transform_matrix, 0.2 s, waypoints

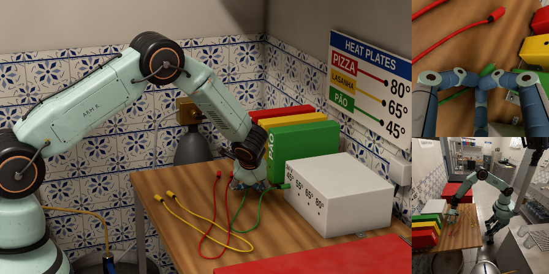R 608 231 24, 25 57 -78, 95 2 32, 1, tips 0 -10 133, 5 3 129, -9 6 133. Base. Camera -13 -1258 817, 29 88 -37, 95 -31 0
matrix: -0.197 0.947 0.254 0.608 0.819 0.016 0.574 0.231 0.540 0.321 -0.778 0.024; gripper: 0.001; thumb: 0.000 -0.010 0.133; index: 0.005 0.003 0.129; middle: -0.009 0.006 0.133
base: 0.000 0.000 0.000

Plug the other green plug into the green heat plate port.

matrix: -0.197 0.947 0.253 0.603 0.819 0.017 0.574 0.231 0.539 0.320 -0.779 0.045; gripper: 0.000; thumb: 0.000 -0.002 0.128; index: -0.001 0.000 0.125; middle: 0.002 -0.001 0.124
